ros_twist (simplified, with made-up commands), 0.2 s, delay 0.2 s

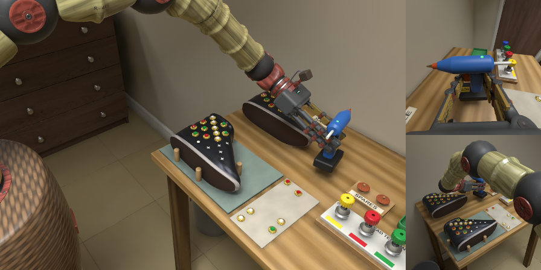R 865 -130 120, 32 -83 -46, -92 -39 5, 46. Camera 226 -577 694, 38 68 -63, 88 -48 0

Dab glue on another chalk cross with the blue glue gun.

twist: {linear: {x: -0.001, y: -0.004, z: -0.028}, angular: {x: 0.01, y: -0.01, z: -0.01}}
gripper: {position: 0.066}
